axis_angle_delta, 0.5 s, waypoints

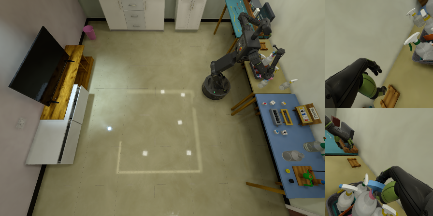R 406 -49 1135, 9 32 -94, 76 59 27, 16, tips 14 30 124, 24 61 126, 6 61 125, -10 43 56, -22 42 51. L 421 334 1061, 40 6 -92, -84 43 -34, 41, tips 15 -18 124, 24 -75 125, 6 -75 125, -10 -40 66, -21 -39 60. Base. Camera -1014 -1508 2482, -1 38 -93, 100 7 2

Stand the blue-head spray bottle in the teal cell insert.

right position: -0.5 0.2 -8.7; rotation: 0.16 0.10 0.98 0.8; gripper: 0.1; thumb: 0.3 1.6 -0.5; index: -0.1 -0.9 -0.3; middle: 0.0 -0.5 -0.2; ring: 0.0 -0.1 0.0; little: 0.1 -0.1 0.1
left position: 0.0 0.0 0.0; rotation: 0.77 -0.59 0.24 0.1; gripper: 4.2; thumb: 0.0 0.0 0.0; index: 0.0 0.0 0.0; middle: 0.0 0.0 0.0; ring: 0.0 0.0 0.0; little: 0.0 0.0 0.0
base: 0.0 0.0 0.0
